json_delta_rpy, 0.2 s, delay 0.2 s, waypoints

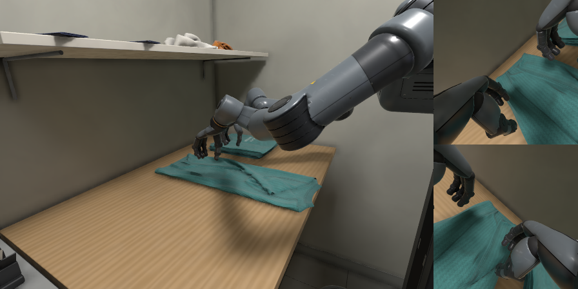R 633 -77 932, 1 0 -100, 100 8 1, 39, tips 17 19 124, 26 75 125, 6 75 125, -15 75 121. L 638 98 928, 0 0 -100, -99 13 0, 42, tips 17 -18 124, 26 -76 124, 6 -76 125, -15 -76 121. Base. Camera 163 833 1251, 49 -82 -31, -86 -51 -3

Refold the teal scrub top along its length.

{"right": {"position": {"x": 5.1, "y": 0.1, "z": -4.1}, "rotation": {"roll": 0.0, "pitch": 0.4, "yaw": 0.0}, "thumb": {"thumb_x": 0.1, "thumb_y": 0.0, "thumb_z": 0.1}, "index": {"index_x": -0.1, "index_y": 0.2, "index_z": 0.0}, "middle": {"middle_x": 0.0, "middle_y": 0.2, "middle_z": -0.2}, "ring": {"ring_x": -0.5, "ring_y": 1.5, "ring_z": 0.0}}, "left": {"position": {"x": 5.2, "y": -0.1, "z": -4.0}, "rotation": {"roll": 0.0, "pitch": 0.4, "yaw": 0.0}, "thumb": {"thumb_x": 0.1, "thumb_y": 0.0, "thumb_z": 0.0}, "index": {"index_x": 0.2, "index_y": 0.0, "index_z": 0.0}, "middle": {"middle_x": 0.0, "middle_y": -0.1, "middle_z": 0.0}, "ring": {"ring_x": -0.4, "ring_y": 0.0, "ring_z": 0.0}}, "base": {"forward": 89.9, "left": 0.0, "turn_left": 0.0}}
